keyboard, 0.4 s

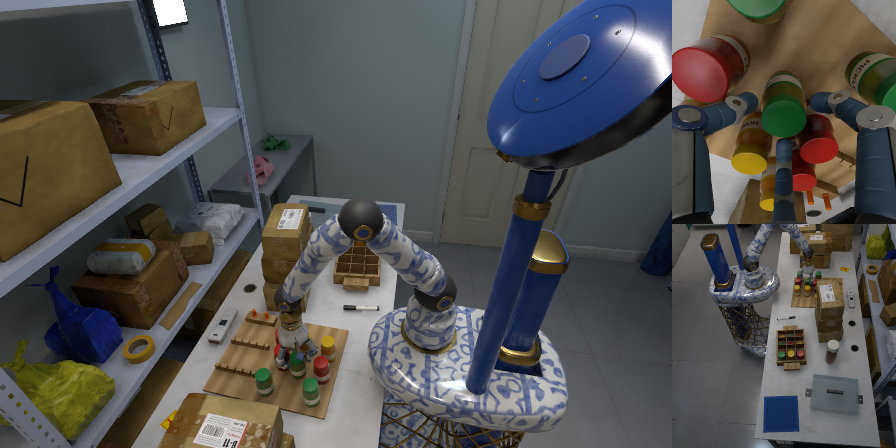R -153 948 695, -1 100 0, -98 -1 20, 56, tips 0 -36 146, 31 18 146, -31 18 147. Base. Camera 1041, -2 56 83, 100 3 0

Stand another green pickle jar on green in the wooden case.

> x11 thumb 0 8 0 index -7 -4 0 middle 7 -4 0
